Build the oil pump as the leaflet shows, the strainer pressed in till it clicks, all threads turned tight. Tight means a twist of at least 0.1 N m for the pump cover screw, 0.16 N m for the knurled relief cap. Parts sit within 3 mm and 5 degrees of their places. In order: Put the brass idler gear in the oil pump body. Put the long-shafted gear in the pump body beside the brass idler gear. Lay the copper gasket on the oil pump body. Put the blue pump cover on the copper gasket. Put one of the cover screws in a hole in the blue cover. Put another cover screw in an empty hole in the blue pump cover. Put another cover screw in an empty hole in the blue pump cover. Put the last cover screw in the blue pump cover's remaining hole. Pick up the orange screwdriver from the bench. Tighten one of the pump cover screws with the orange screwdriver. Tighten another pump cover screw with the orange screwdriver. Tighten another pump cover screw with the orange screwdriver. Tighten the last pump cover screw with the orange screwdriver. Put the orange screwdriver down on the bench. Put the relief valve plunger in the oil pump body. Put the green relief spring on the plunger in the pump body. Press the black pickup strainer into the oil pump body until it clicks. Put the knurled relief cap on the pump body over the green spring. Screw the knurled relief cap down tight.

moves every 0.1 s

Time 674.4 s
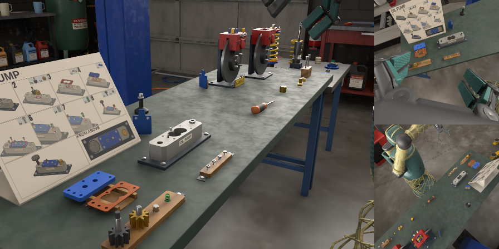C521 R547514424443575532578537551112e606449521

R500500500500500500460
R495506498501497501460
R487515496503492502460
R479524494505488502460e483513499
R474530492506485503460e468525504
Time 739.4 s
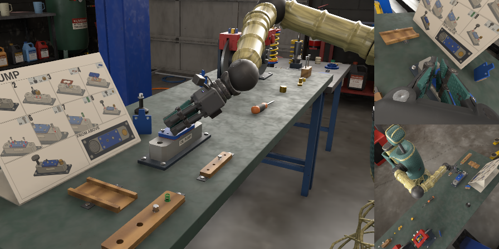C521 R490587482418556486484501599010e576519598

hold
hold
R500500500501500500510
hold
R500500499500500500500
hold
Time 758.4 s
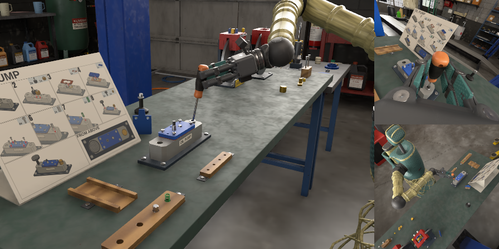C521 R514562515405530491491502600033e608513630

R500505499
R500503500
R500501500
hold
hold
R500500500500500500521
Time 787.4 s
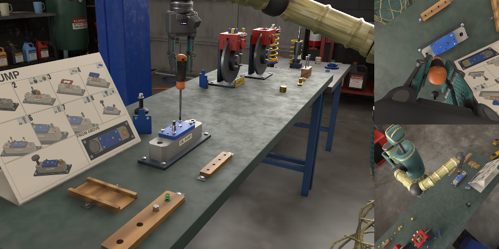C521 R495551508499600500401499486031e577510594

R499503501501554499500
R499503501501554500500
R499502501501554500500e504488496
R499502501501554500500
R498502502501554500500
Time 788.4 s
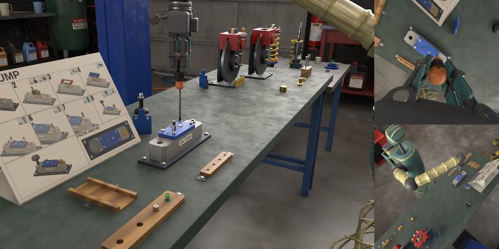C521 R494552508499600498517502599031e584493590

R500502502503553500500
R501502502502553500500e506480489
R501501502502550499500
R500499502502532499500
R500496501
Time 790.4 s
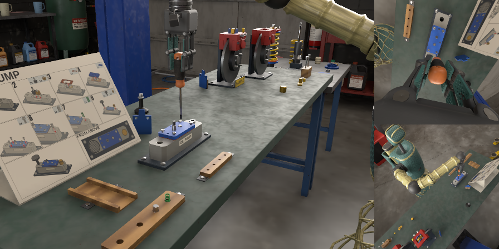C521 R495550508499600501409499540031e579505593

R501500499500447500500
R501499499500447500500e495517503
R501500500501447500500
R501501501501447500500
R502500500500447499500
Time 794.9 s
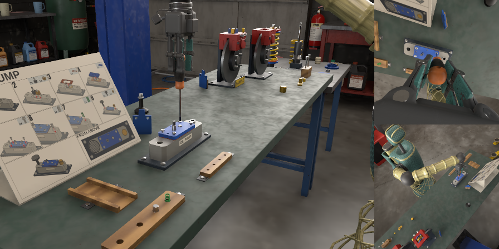C521 R495552508499600498562502579031e588481584

R501501501502550499500
R501499501502531499500
R501496501502511499500
R500495501
R500496500501496499500
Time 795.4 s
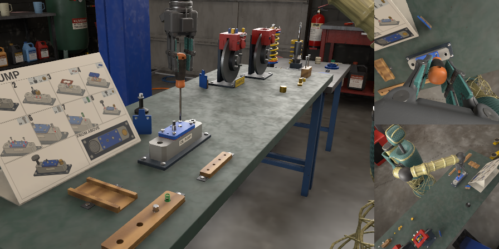C521 R495551509499600500591501541031e591475579

R500498498501478500500
R499499499500458500500
R499500500500449500500
R500500499500447500500
R500500498500447500500
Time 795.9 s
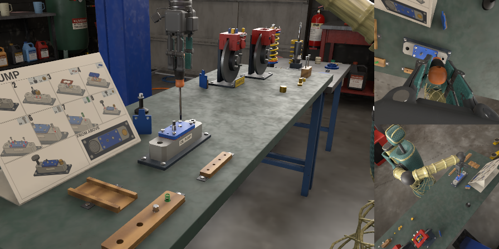C521 R495551508499600501542500591031e587483584

R500500499500447499500
R500501499501447499500
R500500498501447500500
R501500498500447500500
R501500499500447499500
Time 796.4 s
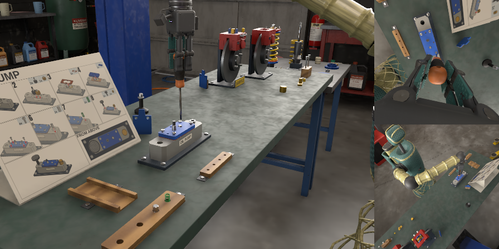C521 R495551508499600501447499585031e583493589

R501500500500447499500
R501500499500447500500
R502500499500447500500
R501500499500447500500
R501500499501447500500
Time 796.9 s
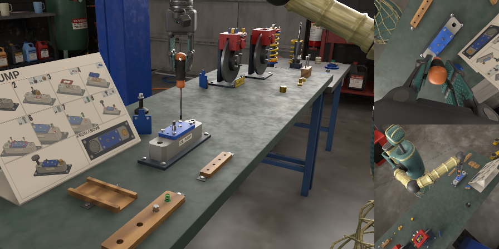C521 R495551508499600500401499513031e580502593

R501500499501446500500
R501500500500447499500
R501501501500447499500
R501500500500447500500
R501500500501447500500e495517503
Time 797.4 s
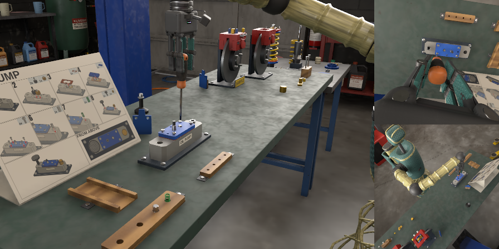C521 R495551508499600500443500418031e578510594

R501499500501447500500
R500501501500447499500
R500500500500447499500
R500500500500450500500
R500499500500468500500
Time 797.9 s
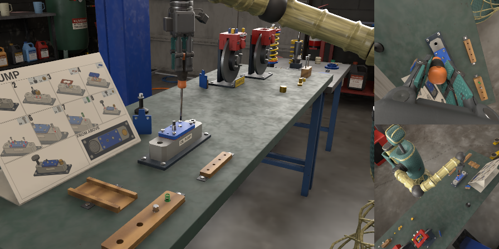C521 R495551508500600501536501407031e575517595

hold
hold
hold
R499500499
R498500499
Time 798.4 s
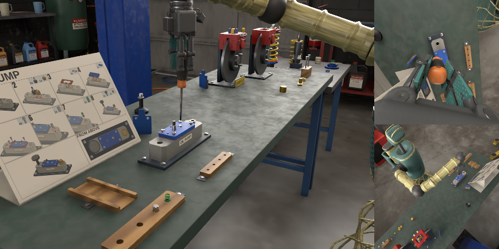C521 R495551508500600501545501410031e575517595

R499503499
R500505500
R500504500
R500503500500503500500
R500503499500521500500
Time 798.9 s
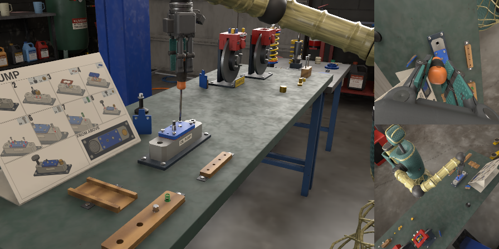C521 R495552508500600500540500408031e575518595

R500504499500541500500
R500504499500551500500
R499503499501552500500e503492499
R499503499501545500500
R499503500501536500500
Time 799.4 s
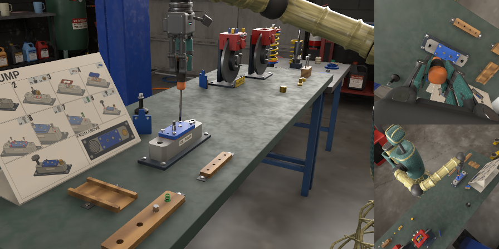C521 R495552507500600500458500409031e576513594

R499503500501531501500
R499503500501530501500
R499503500501530500500
R499503500501530500500
R500503500501530500500
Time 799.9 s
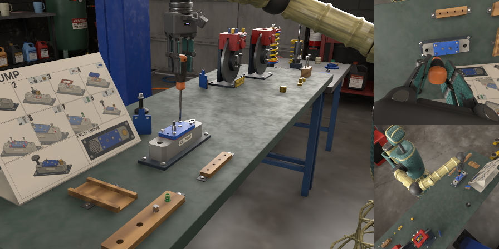C521 R495552507499600500420500440031e578509594

R500503500501530500500
R499503500501530500500
R499503500501530500500
R499503501501530500500
R499503501501530500500
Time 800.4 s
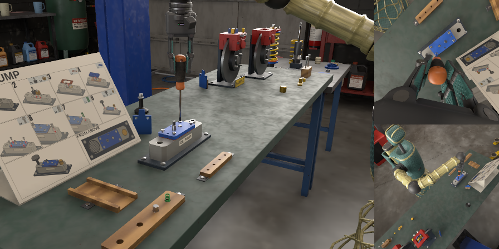C521 R495552507499600500400499497031e579504593

R499503501501529500500
R499503500501529500500
R499503500501530500500e502495498
R499503500500530500500
R499503501500530500500
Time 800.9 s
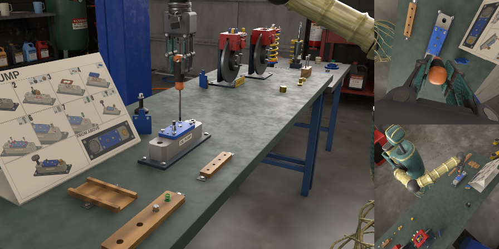C521 R494552507500600500413500548031e580500591

R499503501501530500500
R499503500501530500500
R499503501501529500500
R500500500500496500500
hold
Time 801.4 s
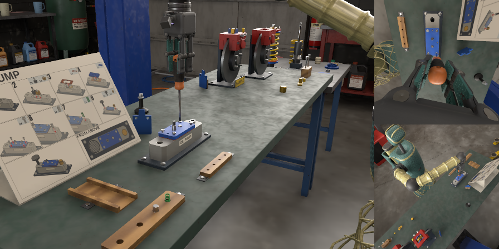C521 R494552507500600500427500568031e581497590

hold
hold
hold
R500501500
R500501500500502500500
R500501500500508500500
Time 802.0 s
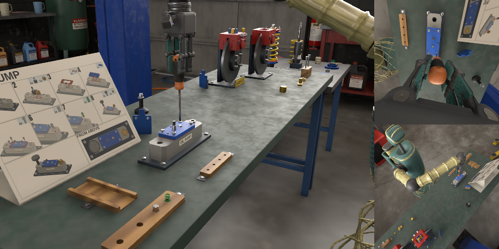C521 R494552507500600500427500568031e581497590

R499501500500515500500
R499501500500518500500
R500501500500517500500
R500501500500511500500
R500501500500505500500
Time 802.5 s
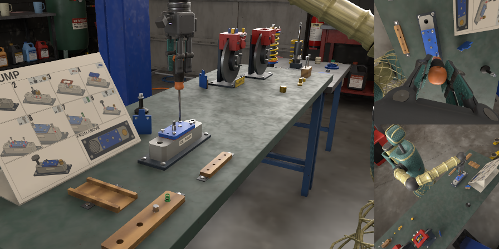C521 R494552507500600500447500585031e582495589

hold
hold
R500501500500498500500
R500500499500496500500
R500493498
